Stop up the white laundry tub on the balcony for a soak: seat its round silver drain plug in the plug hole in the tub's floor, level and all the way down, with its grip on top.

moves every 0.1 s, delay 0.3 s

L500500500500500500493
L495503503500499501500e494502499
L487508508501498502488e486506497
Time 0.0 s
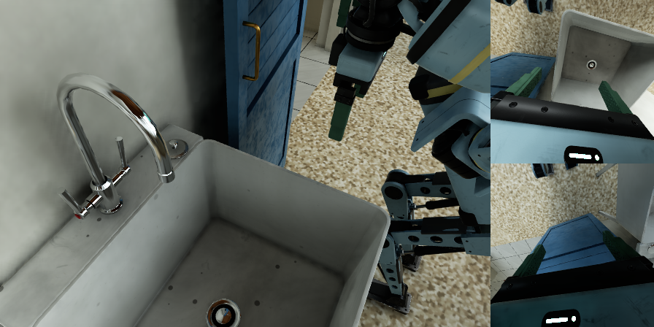C548 R565603461500600500452500412110e613583510 L545597361501600499452500412110e605571323

L478513513501497503500e481506499
L472517516502497505493e481502503
L466520520502496506500e476505503
L462523522502495507493e472507504
L459525523503495508500
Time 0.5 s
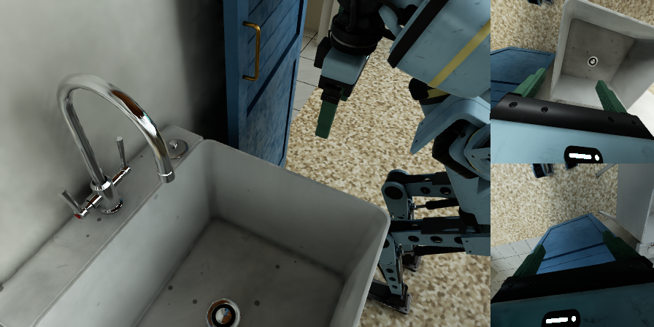C548 R565603460500600500452500412110e613583510 L538601365497600500455499411090e600572322

L458526524503495508493
L458525524503494508500
L458525524503494509493e473507511
L458526523503494509500e472509511
L458527522503494508493e475505516
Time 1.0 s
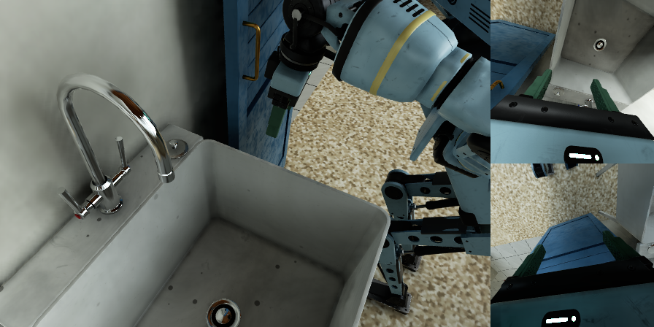C548 R566603460500600500452500412110e613583510 L518614377484599503464497407075e587574326

L459526522503495508500e477501521
L459526523503495508494e476504521
L458527522503495508500e474508521
L459528522502495508493e471514519
L460527521502495508500e472515519
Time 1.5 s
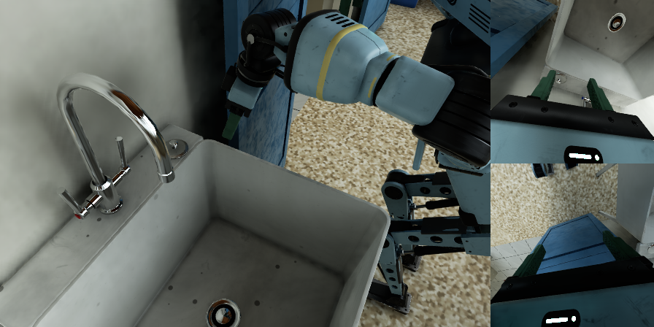C548 R566603461500600500452500412110e613583510 L495628389470595506474497404056e572576335

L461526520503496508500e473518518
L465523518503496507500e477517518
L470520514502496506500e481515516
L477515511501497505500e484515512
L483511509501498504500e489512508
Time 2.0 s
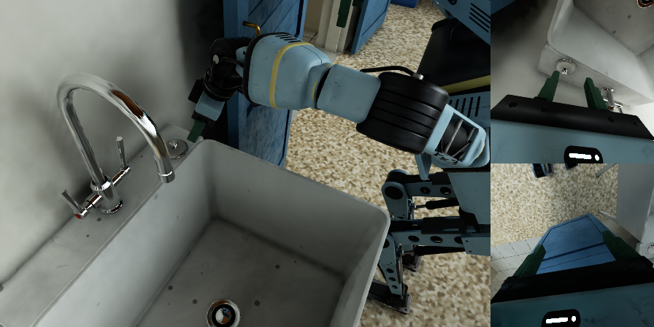C548 R566603461500600500452500412110e613583510 L474643400457590506483499402048e557583346

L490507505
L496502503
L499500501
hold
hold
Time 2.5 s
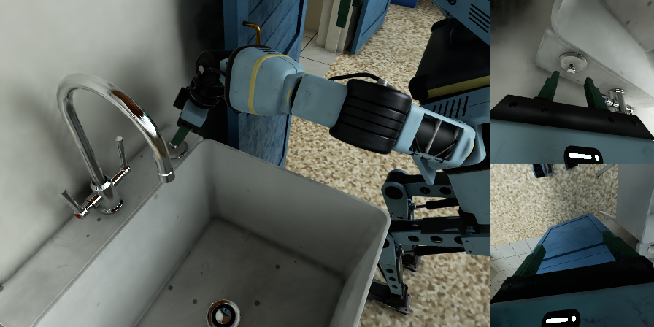C548 R565603461500600500452500412110e613583510 L465650405452588506487500401048e550590352

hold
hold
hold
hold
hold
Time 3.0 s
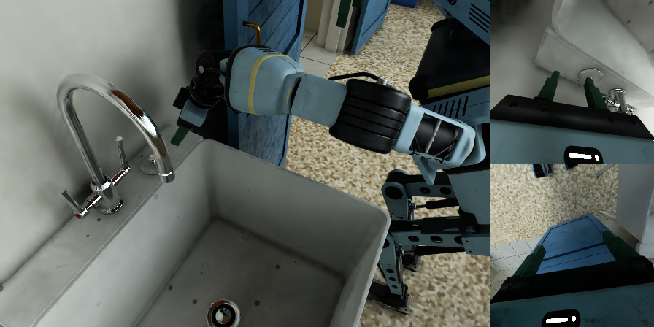C548 R565603461500600500452500412110e613583510 L465650405452587506487500401048e550590352

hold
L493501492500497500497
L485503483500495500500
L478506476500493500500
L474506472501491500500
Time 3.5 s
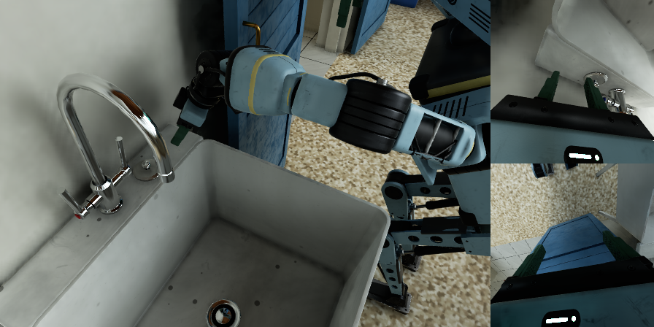C548 R565603461500600500452500412110e613583510 L464650405452587506487500401048e550590352

L474508473500491500500
L477510477500492501496
L481513485500495501500
L485514491
L490513497
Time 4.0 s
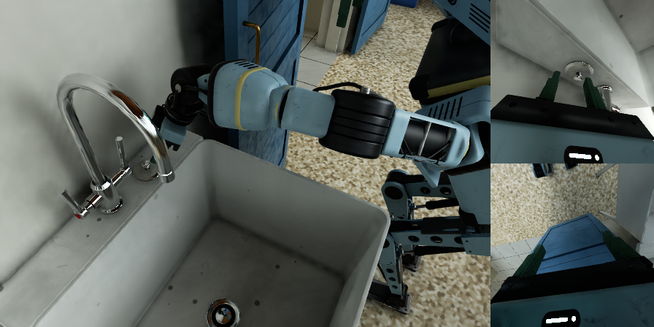C548 R565603460500600500452500412110e613583510 L452653392452587499502500400041e546595354

L494510499
L497505500
hold
hold
L500500500500500500460
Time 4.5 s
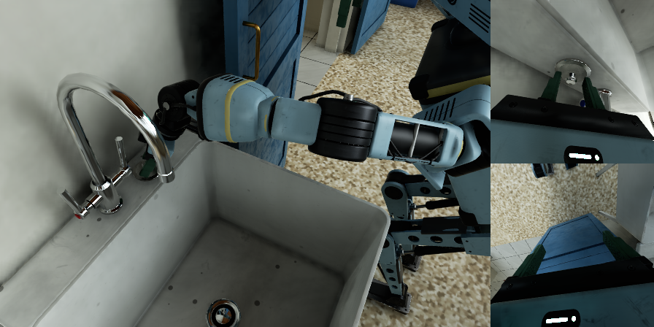C548 R565603461500600500452500412110e613583510 L446660388451587498505500400041e542600357

hold
hold
hold
hold
hold
hold
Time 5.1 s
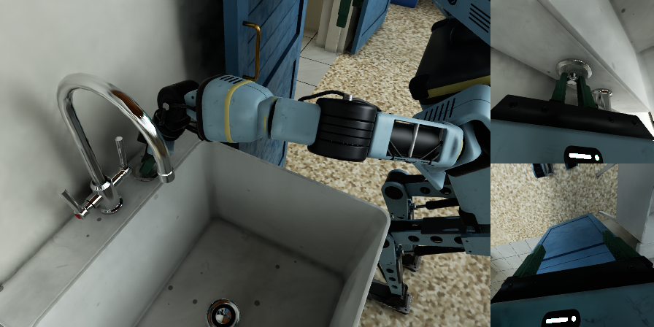C548 R565603461500600500452500412110e613583510 L446660388451587498505500400020e542601357

hold
L502493498
L506486495
L516487488500496500500
L526494480500493500500
L535498472500491500500
L540502467500490499500
L541508464500489499500
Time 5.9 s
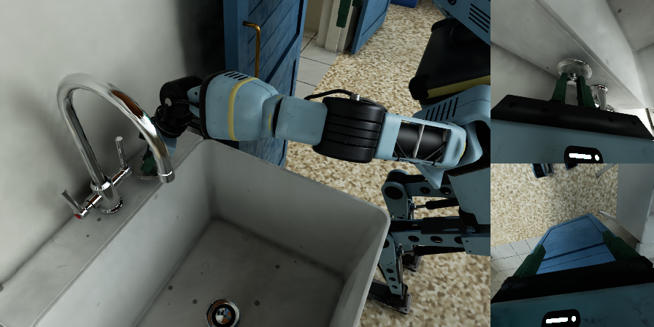C548 R565603461500600500452500412110e613583510 L449656386451587497507500400019e545598353

L539516462500488499500e525500463
L532522464500486499500
L525526466500483499500
L520532466499481500500
L518538465499481500500
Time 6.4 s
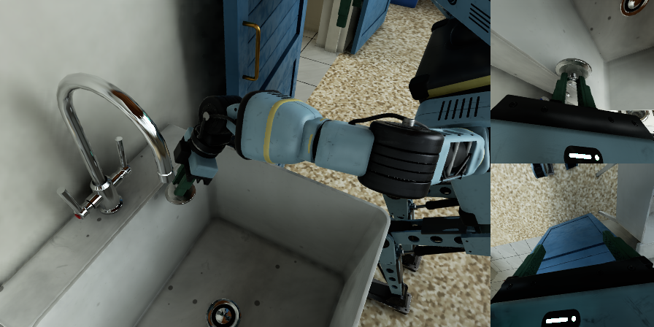C548 R565603461500600500452500412110e613584510 L470658368452587488525501403019e558593333

L517542464500481500500
L516542465500481500500
L516541467500481500500
L514539470500481500500
L512539475500482500500
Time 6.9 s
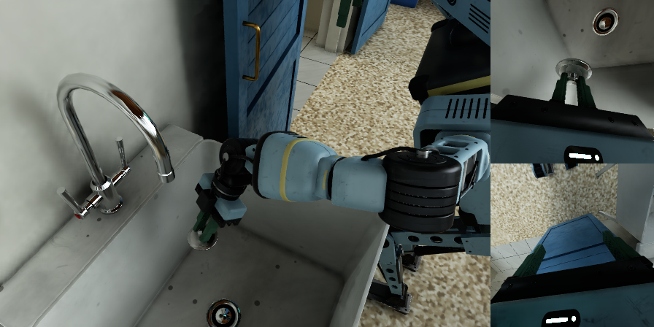C548 R565603461500600500452500412110e613584510 L481676350459587473556500417019e562600324

L510538479499485500500e490513504
L509543483500491500500e491515503
L507546486500497500500
L505545490
L502538495
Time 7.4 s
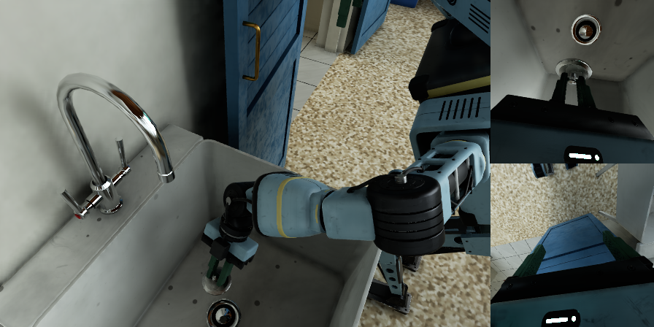C548 R565603460500600500452500412110e613583510 L488698335470587461580500440019e560608322

L501530498
L500520499
L500510500
hold
L500500501
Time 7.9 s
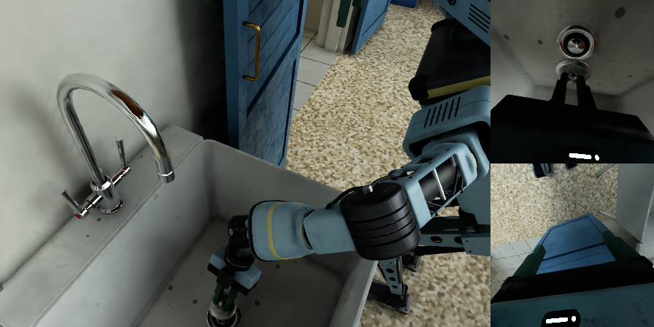C548 R565603461500600500452500412110e613583510 L491720330472587459582500443019e554618325

hold
L500502500
L500510501
L500519502
L500523502
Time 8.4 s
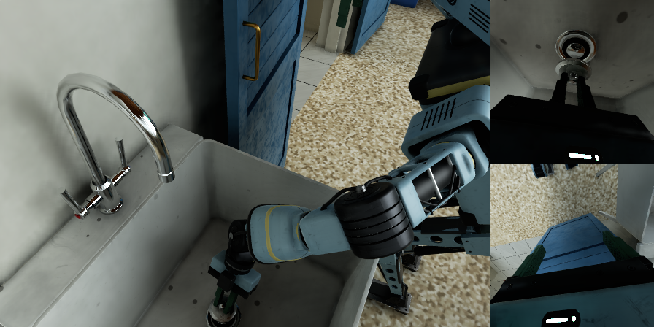C548 R565603461500600500452500412110e613583510 L491723330472587460582500442019e553619326

L500523502
L500519501
L500515501
L500511501
L500507500
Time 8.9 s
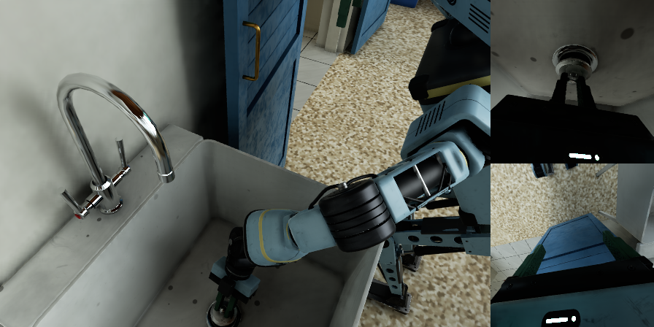C548 R565603460500600500452500412110e613583510 L491733331472587460582500443019e548623331

L500503500
hold
hold
L500500500
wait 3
L500500500500500500525
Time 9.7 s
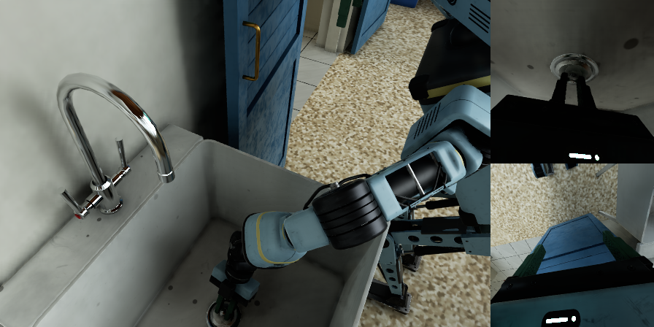C548 R565603461500600500452500412110e613584510 L491737331472587460582500442019e546626333

hold
hold
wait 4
L500493500
L501483500
L501472500
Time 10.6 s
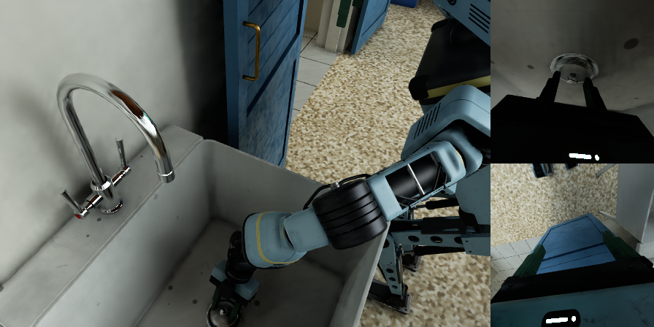C548 R565603461500600500452500412110e613584510 L491737331472587460582500442044e546626333

L500463501
L500455503
L500449506e520478482
L500445509e517479487
L499445511e514479492
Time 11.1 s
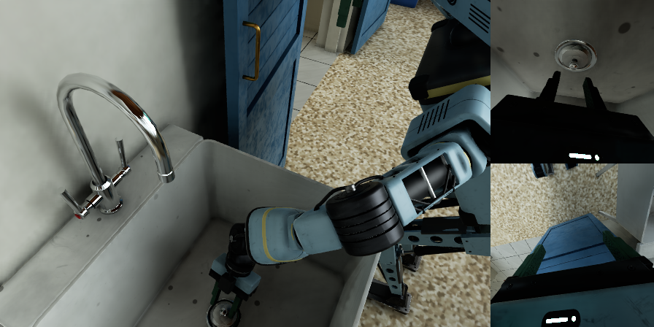C548 R565603461500600500452500412110e613584510 L491726332471587460582500442044e551621327

L499445513e511478497
L499445515e509475501
L499446516e508474504
L499448516
L499454514
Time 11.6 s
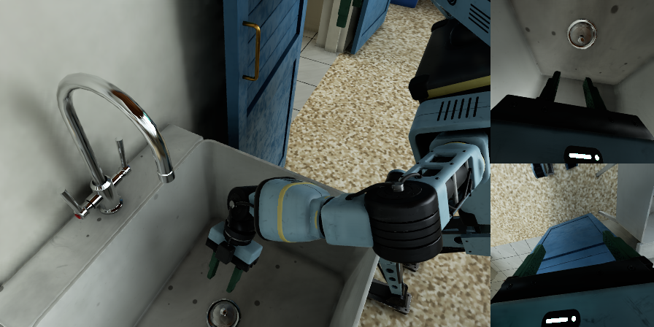C548 R565603461500600500452500412110e613584510 L491697337471587460581501442044e561610320

L499460512
L499470509
L499478507
L500488504
L500495501
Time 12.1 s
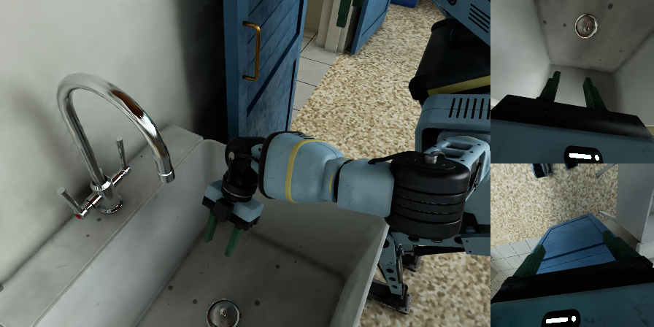C548 R565603461500600500452500412110e613584510 L490671344471587460581500442044e564598323

hold
hold
hold
hold
hold
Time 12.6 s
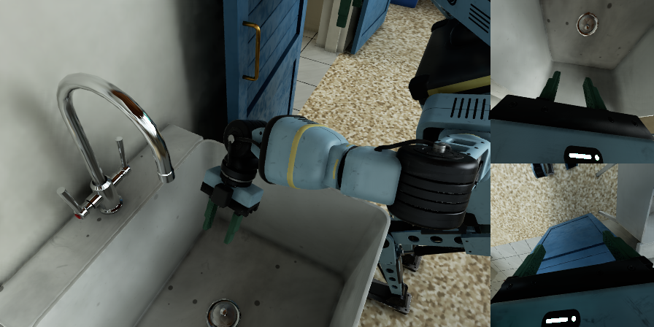C548 R565603461500600500452500412110e613583510 L490665346471587459582500442044e565595324

hold
hold
hold
hold
hold
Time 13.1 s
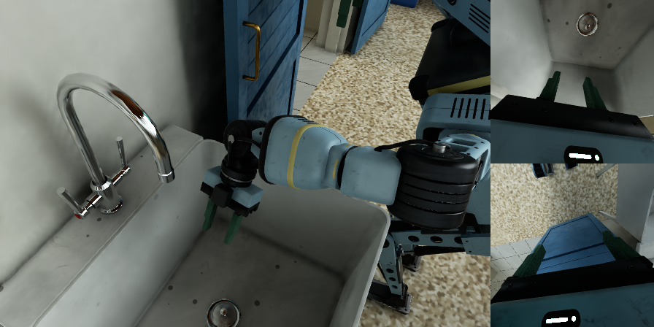C548 R565603461500600500452500412110e613583510 L490665346471587459582500442044e565595324

hold
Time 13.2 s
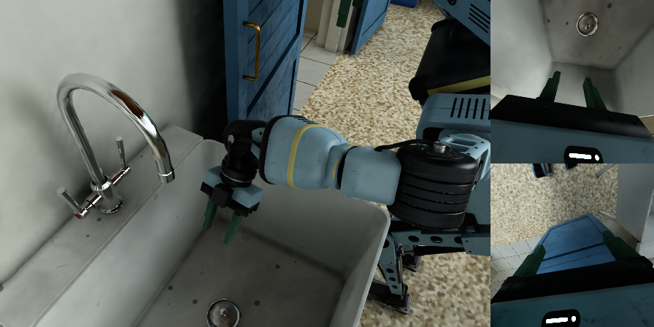C548 R565603461500600500452500412110e613583510 L490665346471587459582500442044e565595324

hold
hold
hold
hold
hold
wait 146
done
